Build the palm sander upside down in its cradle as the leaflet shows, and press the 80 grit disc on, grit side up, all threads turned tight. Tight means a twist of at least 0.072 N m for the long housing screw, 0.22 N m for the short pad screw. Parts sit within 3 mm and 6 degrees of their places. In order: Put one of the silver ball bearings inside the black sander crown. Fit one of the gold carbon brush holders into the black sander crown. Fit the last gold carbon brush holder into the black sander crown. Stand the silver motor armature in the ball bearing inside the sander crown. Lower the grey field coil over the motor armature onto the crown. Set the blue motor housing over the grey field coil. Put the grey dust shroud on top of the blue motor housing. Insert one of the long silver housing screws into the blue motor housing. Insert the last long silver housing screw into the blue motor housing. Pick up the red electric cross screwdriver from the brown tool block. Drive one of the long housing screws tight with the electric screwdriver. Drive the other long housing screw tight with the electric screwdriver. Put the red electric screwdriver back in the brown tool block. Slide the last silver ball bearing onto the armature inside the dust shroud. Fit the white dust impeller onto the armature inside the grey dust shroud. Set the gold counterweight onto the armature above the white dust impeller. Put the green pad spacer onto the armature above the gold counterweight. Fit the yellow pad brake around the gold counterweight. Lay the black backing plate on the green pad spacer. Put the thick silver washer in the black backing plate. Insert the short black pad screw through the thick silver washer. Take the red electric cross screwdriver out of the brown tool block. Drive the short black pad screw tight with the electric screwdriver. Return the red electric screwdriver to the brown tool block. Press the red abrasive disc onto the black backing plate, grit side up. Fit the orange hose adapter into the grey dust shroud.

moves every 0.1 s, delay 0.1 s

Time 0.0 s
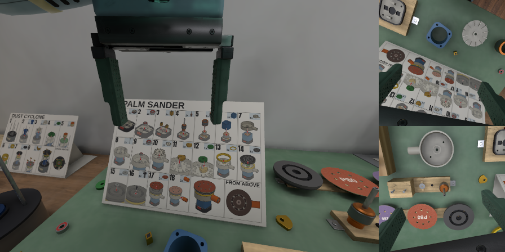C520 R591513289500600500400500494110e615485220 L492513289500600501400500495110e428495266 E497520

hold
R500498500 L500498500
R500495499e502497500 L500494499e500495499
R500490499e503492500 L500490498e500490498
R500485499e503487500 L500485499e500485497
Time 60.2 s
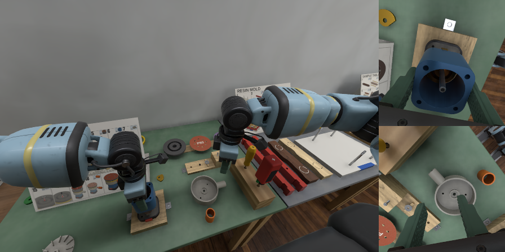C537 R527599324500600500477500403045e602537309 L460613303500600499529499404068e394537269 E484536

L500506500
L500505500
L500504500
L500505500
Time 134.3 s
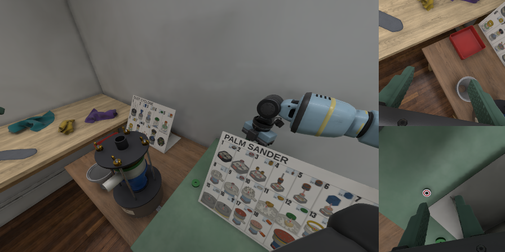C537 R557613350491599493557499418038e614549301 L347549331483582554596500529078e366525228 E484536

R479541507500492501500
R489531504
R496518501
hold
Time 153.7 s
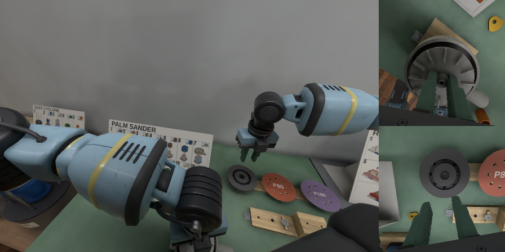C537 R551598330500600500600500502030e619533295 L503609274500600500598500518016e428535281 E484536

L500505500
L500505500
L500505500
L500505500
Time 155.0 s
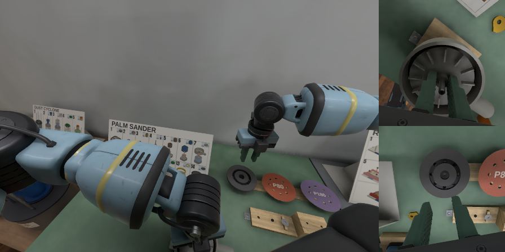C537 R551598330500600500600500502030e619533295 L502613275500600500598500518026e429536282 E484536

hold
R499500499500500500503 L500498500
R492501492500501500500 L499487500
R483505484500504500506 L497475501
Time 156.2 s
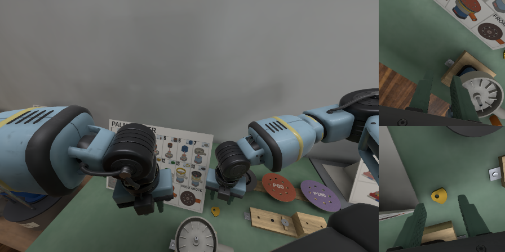C537 R523626303500600500595499469047e593540313 L469594288501600500598499518026e395529267 E484536

R495515496 L447498523
L451503521
L463511516
L478516510
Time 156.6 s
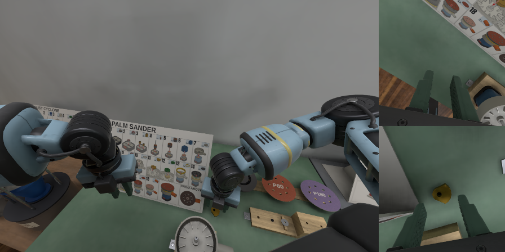C537 R521630303500600500595500467047e591543314 L448595297501600500598499518026e383532257 E484536

R501500500 L491511504
hold
L501500500
hold
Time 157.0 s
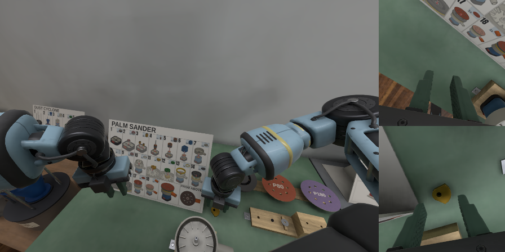C537 R522630303500600500595500468047e591543314 L446598298500600500598500518026e381534257 E484536

hold
L500500500
R500504500
R500511501
R500516501
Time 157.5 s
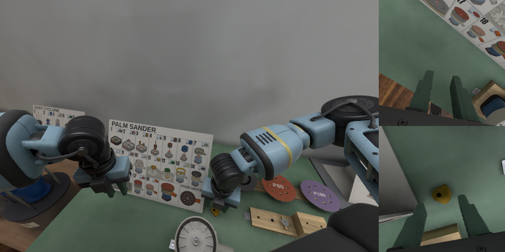C537 R522632303500600500595500468047e591544315 L446598298500600500598500518026e381534257 E484536

R500518501
R500517501
R500514500
R500510500501500500472
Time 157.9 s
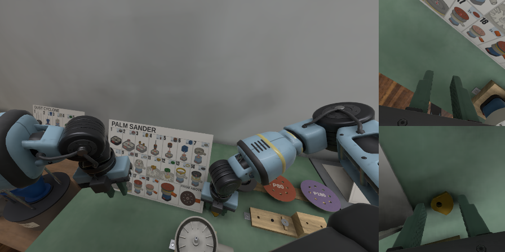C537 R521640303500600500595500468047e589549315 L446598298500600500598500518026e381534257 E484536

hold
hold
hold
hold
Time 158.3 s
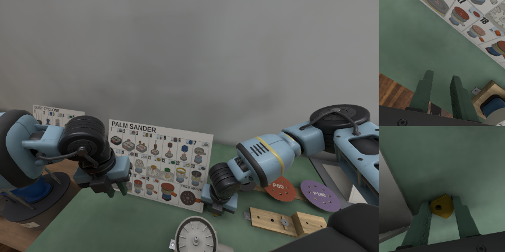C537 R522641303500600501595501468032e589550315 L446598298500600500598500518026e381534257 E484536

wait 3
R500486500499499500500
R500470499
R497454497500497500500e505470497
R495445493500494499500
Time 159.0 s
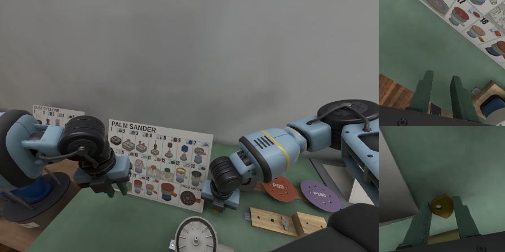C537 R521629302499600500595501470032e591542314 L446598298500600500598500518026e381534257 E484536

R491444487500492499500
R487451480499492499500
R481458472499492500500e479473502
R476463465500492500500e468473504
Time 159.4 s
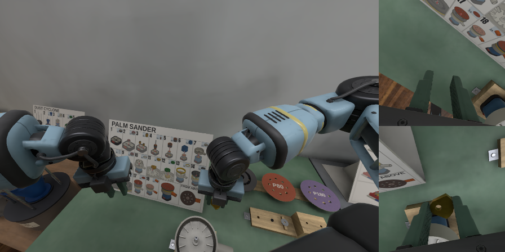C537 R515606294500600500598500482032e587529314 L446598298500600500598500518026e381534257 E484536

R474467461500492500500e461474503
R475471462500492500500e459476501
R479489469500494500500e461487501
R484509477499496500500
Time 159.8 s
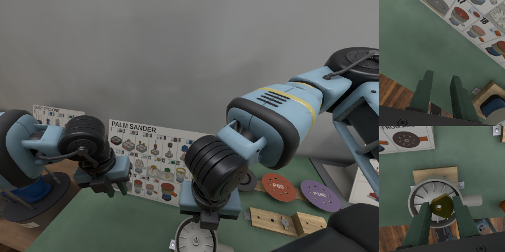C537 R505595278500600501600500493032e569520315 L446598298500600500598500518026e381534257 E484536

R490521486
R496526494
R500517499
R500505500500499500500
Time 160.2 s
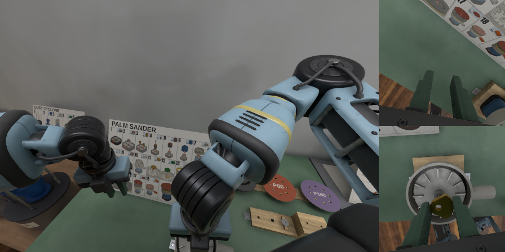C537 R503604274500600499600500495032e562525317 L446598298500600500598500518026e381534257 E484536

hold
hold
hold
R501502501500499500500
R501504501
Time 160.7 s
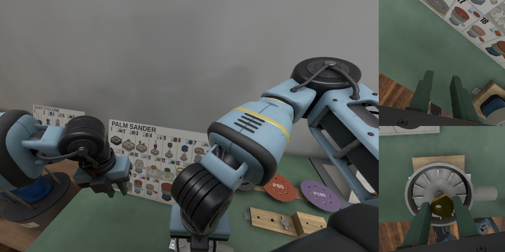C537 R503604274500600500600500496032e562525317 L446598298500600500598500518026e381534257 E484536

R500506500500499500500
R500506500
R500500500
hold
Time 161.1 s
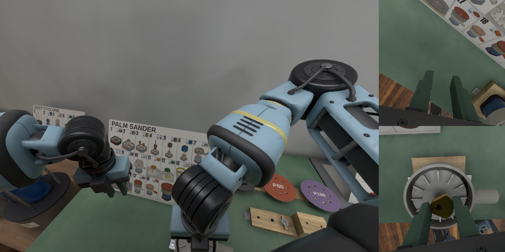C537 R503606274500600500600500497032e562526317 L446598299500600500598500518026e381534257 E484536

hold
hold
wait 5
R500501500
R500503500
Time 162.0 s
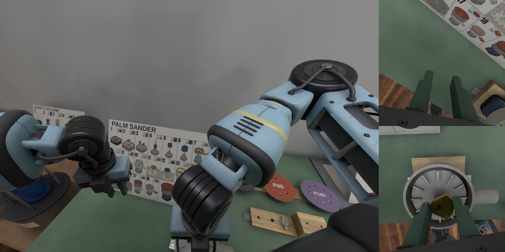C537 R503606274500600500600500497032e562526317 L446598298500600500598500518026e381534257 E484536

R500505500
R500505500
R500505500
R500505500
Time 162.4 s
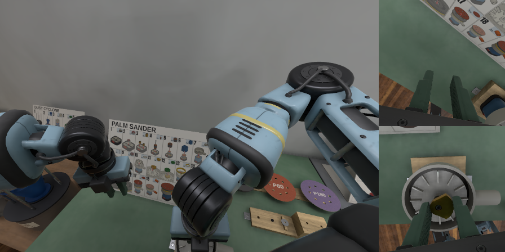C537 R503608274500600500600500497032e561528317 L446598298500600500598500518026e381534257 E484536

R500505500
R500505500
R500504500
R500504500
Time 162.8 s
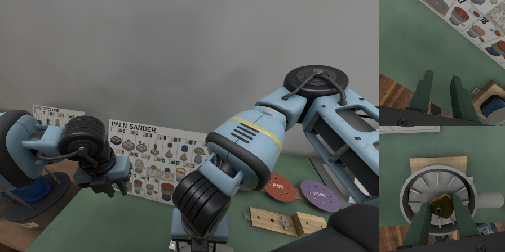C537 R503610274501600500600499497032e561529318 L446598298500600500598500518026e381534257 E484536

R500503500
hold
hold
R500500500500500500510 L496487501500498500500
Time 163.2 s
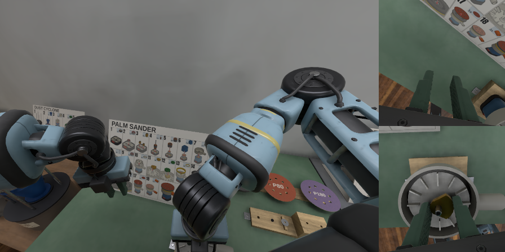C537 R503611274500600500600500497032e560530318 L446598298500600500598500518026e381534257 E484536

R500498500500500500509 L489476502499495500504
R501488501500501500500 L474477503499491500500
R504476504500503500500 L459485505498487499506
R510471511500506500500 L448497508497482499500
